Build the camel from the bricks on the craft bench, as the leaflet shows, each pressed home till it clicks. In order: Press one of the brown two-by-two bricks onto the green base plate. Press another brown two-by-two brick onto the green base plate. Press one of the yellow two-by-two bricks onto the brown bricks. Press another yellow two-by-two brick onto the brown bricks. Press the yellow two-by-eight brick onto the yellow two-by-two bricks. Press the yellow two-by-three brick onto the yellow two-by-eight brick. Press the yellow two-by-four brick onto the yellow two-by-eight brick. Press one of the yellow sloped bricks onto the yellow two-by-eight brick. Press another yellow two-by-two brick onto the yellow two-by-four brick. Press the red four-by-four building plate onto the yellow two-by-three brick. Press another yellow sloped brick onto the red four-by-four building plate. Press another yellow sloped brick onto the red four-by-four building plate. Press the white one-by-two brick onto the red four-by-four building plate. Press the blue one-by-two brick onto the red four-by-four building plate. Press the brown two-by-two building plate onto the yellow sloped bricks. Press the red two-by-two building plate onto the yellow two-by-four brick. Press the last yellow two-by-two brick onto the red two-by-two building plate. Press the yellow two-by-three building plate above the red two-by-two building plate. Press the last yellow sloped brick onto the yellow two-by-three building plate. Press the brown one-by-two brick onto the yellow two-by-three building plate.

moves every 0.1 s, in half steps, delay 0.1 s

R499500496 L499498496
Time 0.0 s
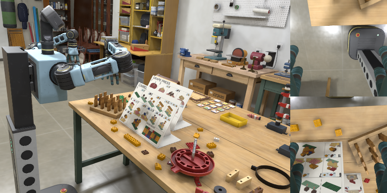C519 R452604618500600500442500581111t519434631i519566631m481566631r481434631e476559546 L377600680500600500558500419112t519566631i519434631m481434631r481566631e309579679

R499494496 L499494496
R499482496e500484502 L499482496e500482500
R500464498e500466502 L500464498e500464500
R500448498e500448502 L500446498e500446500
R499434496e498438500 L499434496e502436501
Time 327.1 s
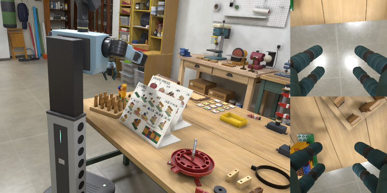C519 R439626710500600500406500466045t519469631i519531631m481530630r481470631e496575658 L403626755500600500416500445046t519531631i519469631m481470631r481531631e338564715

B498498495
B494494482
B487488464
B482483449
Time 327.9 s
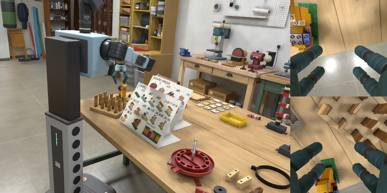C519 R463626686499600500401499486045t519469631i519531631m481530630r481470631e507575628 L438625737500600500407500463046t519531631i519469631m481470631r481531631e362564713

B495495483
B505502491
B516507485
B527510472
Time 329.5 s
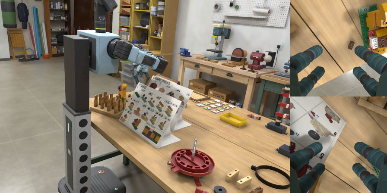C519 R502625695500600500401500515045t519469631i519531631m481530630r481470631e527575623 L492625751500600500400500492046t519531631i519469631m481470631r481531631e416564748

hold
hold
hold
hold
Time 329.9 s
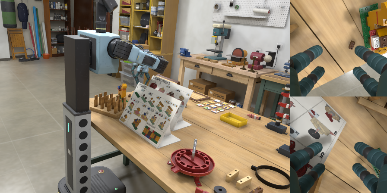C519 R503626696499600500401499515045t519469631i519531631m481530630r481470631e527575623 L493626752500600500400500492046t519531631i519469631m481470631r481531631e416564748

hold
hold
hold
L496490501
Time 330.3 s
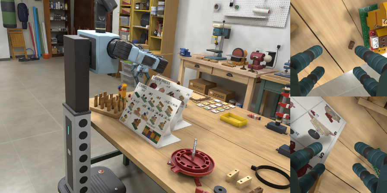C519 R502626696500600500401500515045t519469631i519531631m481530630r481470631e527575623 L492626752500600500400500492046t519531631i519469631m481470631r481531631e416564748

L490484502500504500500
L477496514502522500500
L464518523504546499500
L459540528506572499500
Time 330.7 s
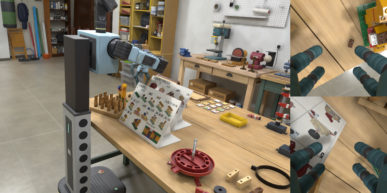C519 R502626696500600500401499515045t519469631i519531631m481530630r481470631e527575623 L491625753500600500400500498046t519531631i519469631m481470631r481531631e415564749

L461554526508592498500
L466558522508602498500
L470558520508606498500
L473556515507608496500e473508500
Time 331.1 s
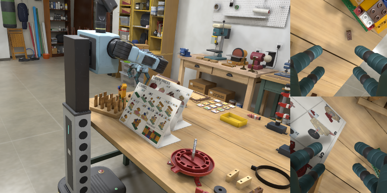C519 R502626696500600500401500515045t519469631i519531631m481530630r481470631e527575623 L485633758502600503411501545046t519531631i519469631m481470631r481531631e408565749

L475554514507610494500e473506500
L475556514504610493500e475506500
L473556517504608493500
L473560517504608493500
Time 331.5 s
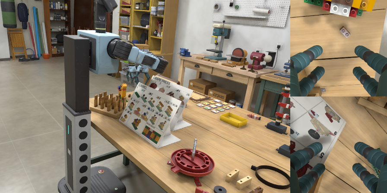C519 R502626696500600500401499515045t519469631i519531631m481530630r481470631e527575623 L481643761508600503453501588046t519531631i519469631m481470631r481531631e404567749

L474564519504606491500
L477570516502594493500
L480570511501576494500
L487558507501550496500
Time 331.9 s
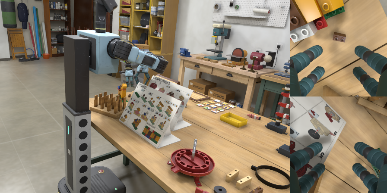C519 R502626696500600500401500515045t519469631i519531631m481530630r481470631e527575623 L477653764513599499507500600046t519531631i519469631m481470631r481531631e401569749

L492544502
L496526499
hold
Li500501500
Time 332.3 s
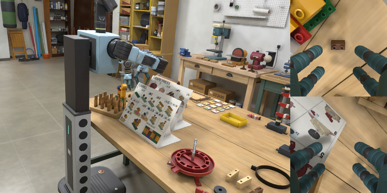C519 R502626696500600500401500515045t519469631i519531631m481530630r481470631e527575623 L476660765514599497523500597046t519531631i519469631m481470631r481531631e402572748

hold
hold
L517520492t500497499i500504499m500503499r500497499
L530540489t500493498i500510498m500510498r500490498
L538554487t500488497i500518495m500518496r500482496
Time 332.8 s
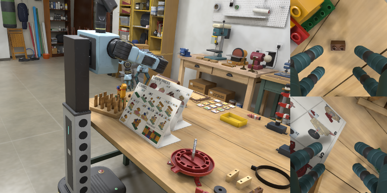C519 R502626696500600500401500515045t519469631i519531631m481530630r481470631e527575623 L477662765514599497523500597042t519529631i519471631m481471631r481530631e402573748

L534556488t500486496i500521494m500522494r500478494
L522548491t500503502i500495502m500495502r500504502
L513540493i500488503r500511503
L505528495t500509503
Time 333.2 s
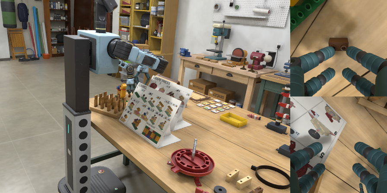C519 R503626696500600500401500515045t519469631i519531631m481530630r481470631e527575623 L482671763513599496523500597021t519521630i519483629m481484629r481517629e410579745

L503520495
L501512498m500497500
hold
hold
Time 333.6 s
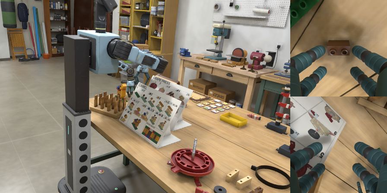C519 R502626696500600500401500515045t519469631i519531631m481530630r481470631e527575623 L483675763514599497523500597038t519527631i519473631m481473631r481527631e412581744

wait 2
Lt500489500i500511500m500511500r500489500
Lt500492498i500510498m500511498r500490498
Lt500496499i500503500m500504500r500497500
Li500499500m500505500r500496500
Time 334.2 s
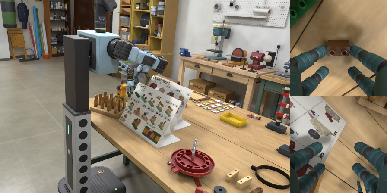C519 R502626696500600500401500515045t519469631i519531631m481530630r481470631e527575623 L483675763514599497523500597028t519521631i519477631m481479631r481521631e413581744

Lt500501500
hold
Lt500493498i500512497m500510496r500490497
Lt500481493i500529488m500525487r500475488
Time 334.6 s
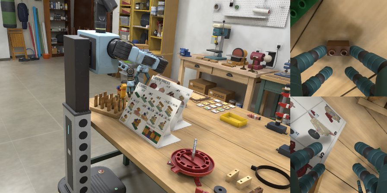C519 R502626696500600500401500515045t519469631i519531631m481530630r481470631e527575623 L483675763514599497523500597031t519523631i519476631m481483631r481518631e413581744

Lt500472487i500541477m500536476r500464477
Lt500472486i500541476
Lt500472486i500541475m500526482
Lt500473487m500525483r500474482
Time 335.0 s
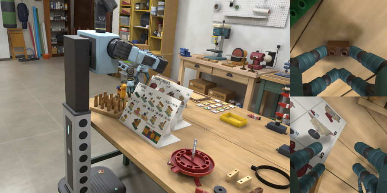C519 R502626696500600500401500515045t519469631i519531631m481530630r481470631e527575623 L483675763514599497523500597025t519519630i519479631m481496625r481506626e413581744

Li500542475
hold
L500494498
L500488498
L499468496500496500500e494480510
L499440496500488500500
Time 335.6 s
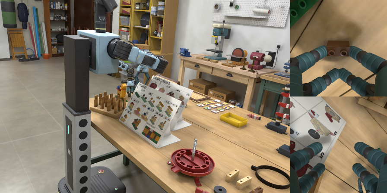C519 R502626696500600500401500515045t519469631i519531631m481530630r481470631e527575623 L483674763514599497523500597025t519519629i519479631m481496626r481506626e412581744

L497416495500470500500
L496400493500442500500
L494398491500420500500
L494404491500406500500
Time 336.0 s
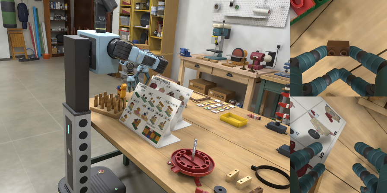C519 R502626696499600500401499515045t519469631i519531631m481530630r481470631e527575623 L482661763514599500503500600025t519519629i519479631m481496626r481506626e408575747

L493412489500400500500
L493418487498398500500
L490424486498398500500e489474507
L490426482498398500500e493474506
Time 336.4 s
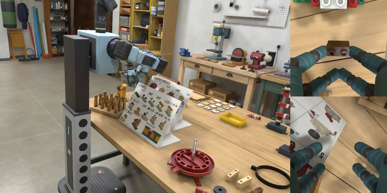C519 R502626696499600500401499515045t519469631i519531631m481530630r481470631e527575623 L481647762512599507451500587025t519519629i519479631m481496626r481506626e402570749

L487430479500398500500
L481434472500398500500
L473440465500398502500
L467446456500398500500
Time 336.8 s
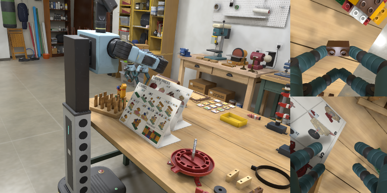C519 R502626696499600500401499515045t519469631i519531631m481530630r481470631e527575623 L479636758507599512412500547025t519519629i519479631m481496626r481506626e400566749

L459458448500398500500
L450472436500398500500
L444490429499410502500
L442508428499428502500
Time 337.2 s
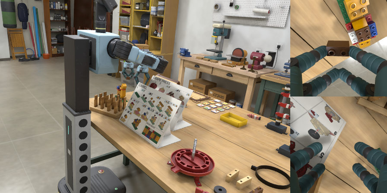C519 R502626696499600500401499515045t519469631i519531631m481530630r481470631e527575623 L472630750500599514400501493025t519519629i519479631m481496626r481506626e397564750

L450520438499452502500
L465524457500472500500e489500498
L482520476e494502499
hold
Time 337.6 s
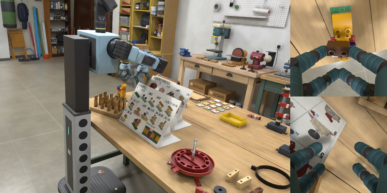C519 R502626696500600500401500515045t519469631i519531631m481530630r481470631e527575623 L465633742495599514406500467025t519519629i519479631m481496626r481506626e393565749

hold
L499502496
hold
hold
L491500498499492496500
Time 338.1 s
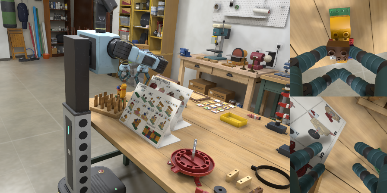C519 R502626696500600500401500515045t519469631i519531631m481530630r481470631e527575623 L464634741495599513406500465025t519519629i519479631m481496626r481506626e393565749

L485504497498484492500
L485508499
L489514498499490494500
L495518497
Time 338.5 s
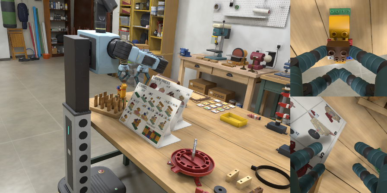C519 R502626696500600500401499515045t519469631i519531631m481530630r481470631e527575623 L463635741497599512408503460025t519519629i519479631m481496626r481506626e390565749

L498522499t500474488i500542474
L500522498
L499520496
L501516494
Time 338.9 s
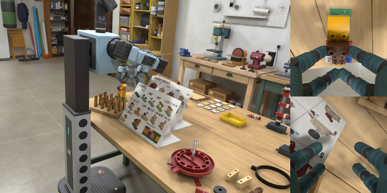C519 R502626696500600500401499515045t519469631i519531631m481530630r481470631e527575623 L462638741498599512409503458025t519519629i519479631m481496626r481506626e390566748

L501510494
L501508496
L500506498
L500508498
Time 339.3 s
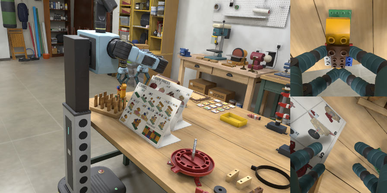C519 R502626696500600500401500515045t519469631i519531631m481530630r481470631e527575623 L462641741498599512409503458025t519519629i519479631m481496626r481506626e390567748

L500510498
L500514498
L500516498
L500516498
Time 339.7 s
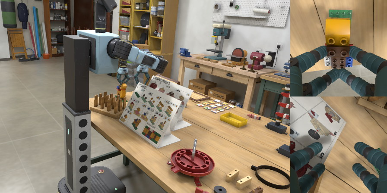C519 R502626695500600500401500515045t519469631i519531631m481530630r481470631e527575623 L462641741499599512409504458024t519520630i519479630m481496626r481506626e390567748

hold
hold
hold
L500504498t500479492i500533483m500520487r500479487
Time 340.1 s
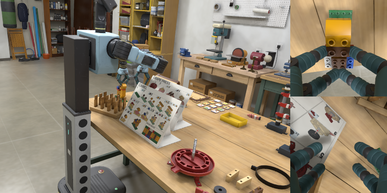C519 R502626695500600500401500515045t519469631i519531631m481530630r481470631e527575623 L462642741499599512409504458024t519520629i519479630m481496626r481506626e391567748

L500500498t500493498i500512496m500507496r500493496
L500498498t500501500i500499500m500499500r500501500
L500496498t500503500i500497500m500497500r500503500
L500490498t500505500i500495500m500495500r500504500
L499480496t500511500i500489500m500482503r500517502
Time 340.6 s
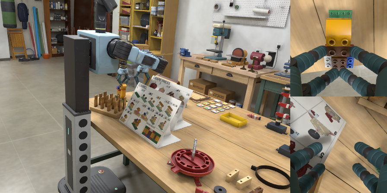C519 R502626696500600500401499515045t519469631i519531631m481530630r481470631e527575623 L462642741498599512409503458030t519523630i519476630m481493626r481508627e391567748

L499462496500500500500t500511501i500491500m500480504r500519503
L499442496498500500500t500505501i500496500m500482504r500517503
L500412498489500498500t500500501i500500501m500489502r500511502
L500390500483500498500m500494501
